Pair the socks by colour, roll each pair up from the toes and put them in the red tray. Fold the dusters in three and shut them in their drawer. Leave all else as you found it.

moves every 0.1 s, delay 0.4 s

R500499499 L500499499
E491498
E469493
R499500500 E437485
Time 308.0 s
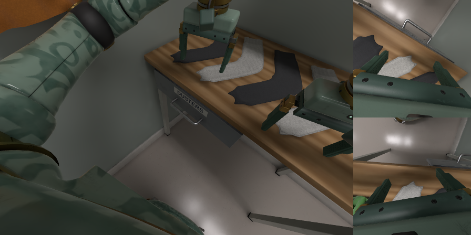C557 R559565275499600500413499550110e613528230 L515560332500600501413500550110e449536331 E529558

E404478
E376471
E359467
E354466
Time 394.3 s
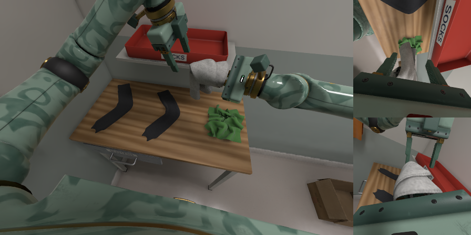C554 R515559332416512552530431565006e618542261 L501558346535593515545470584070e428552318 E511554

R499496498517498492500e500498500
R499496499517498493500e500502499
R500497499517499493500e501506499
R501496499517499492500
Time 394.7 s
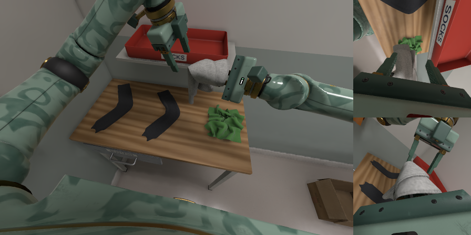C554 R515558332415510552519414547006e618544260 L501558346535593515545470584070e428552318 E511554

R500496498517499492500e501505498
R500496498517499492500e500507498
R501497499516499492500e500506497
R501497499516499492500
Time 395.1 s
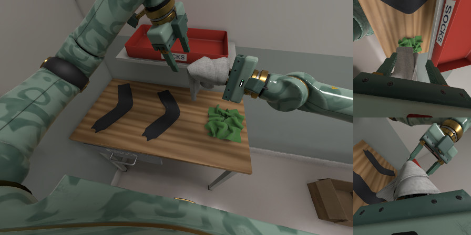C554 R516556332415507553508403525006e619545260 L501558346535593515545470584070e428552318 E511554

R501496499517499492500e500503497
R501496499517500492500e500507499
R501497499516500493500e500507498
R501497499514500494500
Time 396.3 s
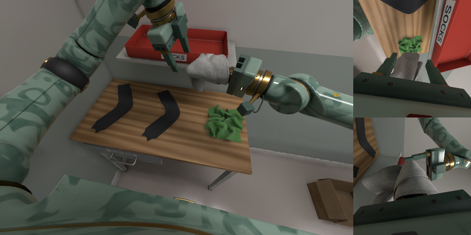C554 R516553331416501554478408468006e619551258 L501559346535593515545470584070e428552318 E511554

hold
hold
hold
hold
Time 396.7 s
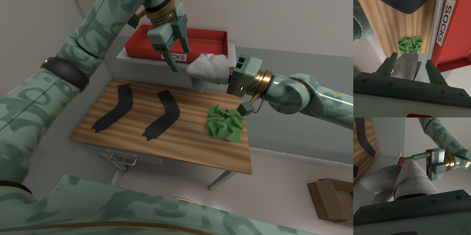C554 R516553331416501554478408468006e619550258 L501559346535593515545470584070e428552318 E511554

hold
hold
hold
hold
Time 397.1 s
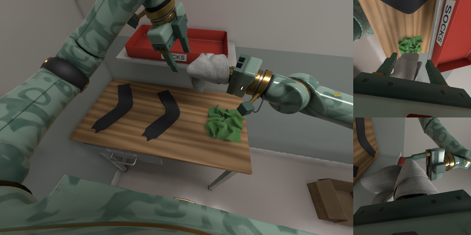C554 R516553331416501554478408468006e619550258 L501559346535593515545470584070e428552318 E511554

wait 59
R499499499498500502500 L499499500
R498498498496499504500 L498499500
R497497498494499505500 L497499500
R497496498492499506500 L495499500
R496495497490499508500 L494499501
R496494497489499509500 L493498501
R495495496488499510500 L493498501
R495494496488499510500 L493498501
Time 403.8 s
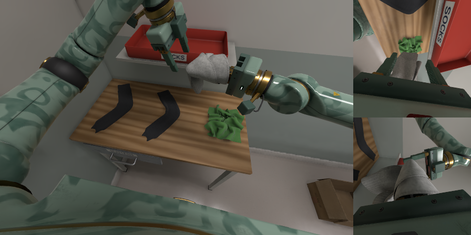C554 R516552331415500553484405474006e619549258 L500558346535593515545470584070e427552318 E511554

R496494496487499510500 L493499501
R496493497487499511500 L493498501
R496493497487498511500e496515498 L493498500
R496493497487498511500e495516499 L493498500
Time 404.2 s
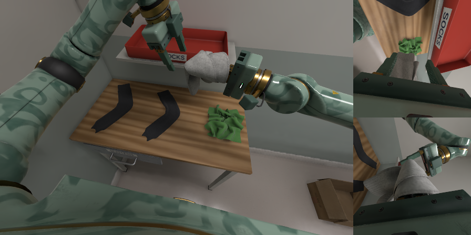C554 R514550330415497552498400490006e618552258 L497558347535593515545470584070e424552318 E511554

R496493496487498511500 L493499501
R497493497487498511500 L493498501
R497494497487498511500 L493498501
R497494497487498511500 L493498501
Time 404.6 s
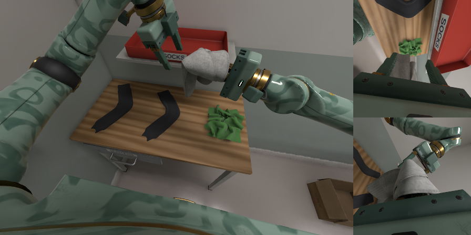C554 R512548329414493551514401510006e617558258 L494557347535593515545470584070e422551317 E511554

R498493497487497511500 L493499501
R498493497486497510500 L493499501
R498494497486497511500 L493499501
R498493497487497511500 L493498501
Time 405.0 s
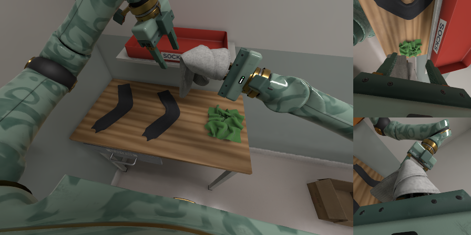C554 R511545328414488550529408528006e616560258 L491557348535593515545470584070e420551317 E511554

R498493497487497511500 L494498500
R499493497487497510500 L495498500
R499493497487497510500 L496499500
R499493497487497511500 L497499500
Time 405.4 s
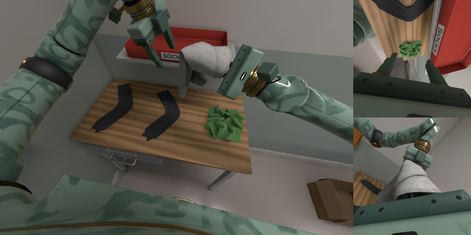C554 R510543327414484549541422547006e614564258 L488557348535593515545470584070e417551317 E511554

R499493498487497511500
R500494498487496510500
R500494497487496510500
R500493497487496511500
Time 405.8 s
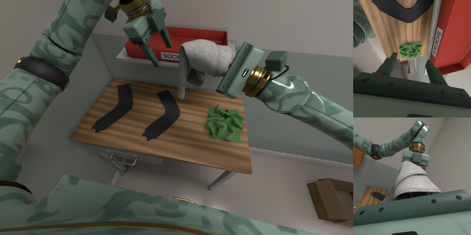C554 R510540326415480548549439562006e613565258 L486556349535593515545470584070e416550316 E511554

R500493498487496511500
R501493498487496510500
R501494498487496510500
R502494498487496511500
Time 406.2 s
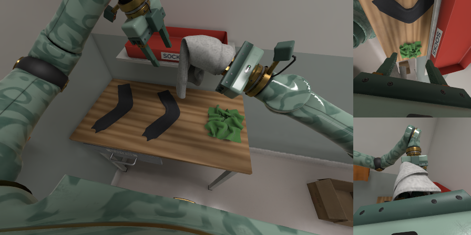C554 R510538325416476548554460574006e612568257 L486556349535593515545470584070e416550316 E511554

R501493498487496511500
R501493498487496510500
R502493498487495510500
R503494499487495511500
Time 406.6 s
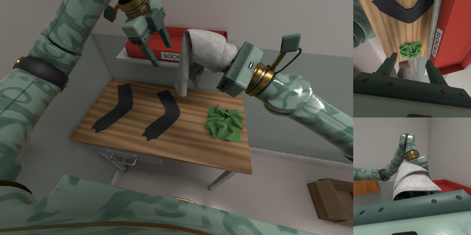C554 R510535324417472548553484583006e611571257 L486556349535593515545470584070e416550316 E511554

R502494499487495511500
R502494499488495511500
R503494498488495510500
R504494498488495510500
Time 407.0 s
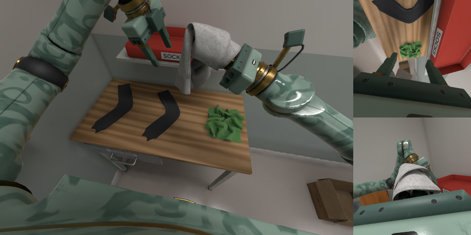C554 R511533324418468548548508587006e610573256 L486556349535593515545470584070e416550316 E511554

R503494498488495511500
R503494499488495511500
R503494499487495511500
R504494499488494511500
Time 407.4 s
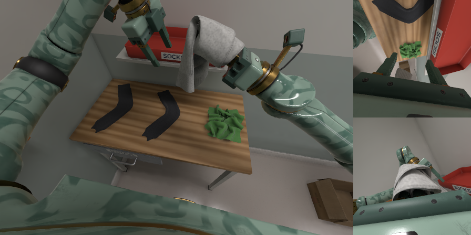C554 R512530323420464548538531587006e609575255 L486556349535593515545470584070e416550316 E511554

R505494499488494511500
R505495499488494510500
R504495499488494510500
R504495499488494511500
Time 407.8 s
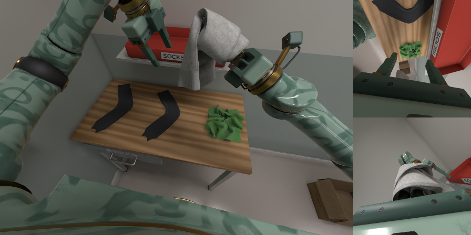C554 R514528323423459549525551582006e608578254 L486556349535593515545470584070e416550316 E511554

R505495499488494511500
R506495499489494511500
R506495499489494510500
R505495500490495509500
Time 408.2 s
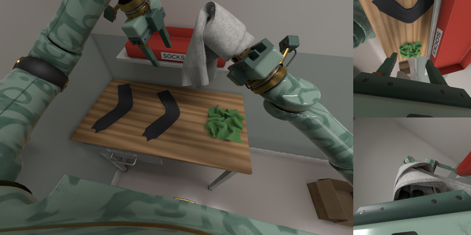C554 R516526323425456549509568573006e607580253 L486556349535593515545470584070e416550316 E511554

R504496500492496508500
R503497499493496508500
R503498499494496506500
R503498499495497504500
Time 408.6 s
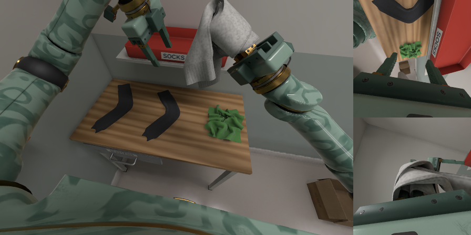C554 R518524322428453550491578561006e606582252 L486556349535593515545470584070e416550316 E511554

hold
hold
R499499500500500501500
hold
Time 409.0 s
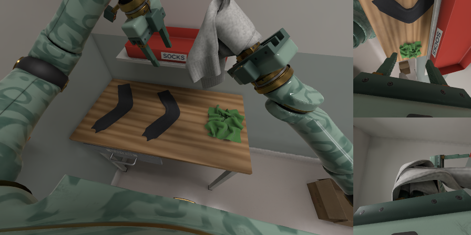C554 R519523322430450551480583553006e605584251 L486556349535593515545470584070e416550316 E511554

hold
R500500499
hold
hold
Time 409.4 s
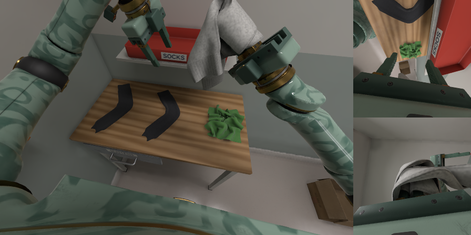C554 R520523322430450551478583551006e605584251 L486556349535593515545470584070e416550316 E511554

hold
hold
hold
hold
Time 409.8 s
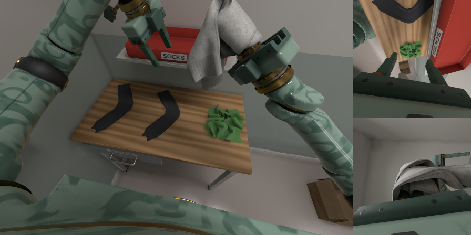C554 R520523322430450551478583551006e604584251 L486556349535593515545470584070e416550316 E511554

hold
hold
hold
hold
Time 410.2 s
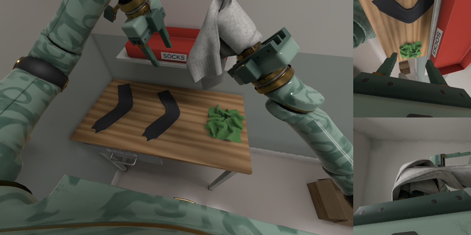C554 R520523322430450551478583551006e604584251 L486556349535593515545470584070e416550316 E511554

hold
hold
hold
hold
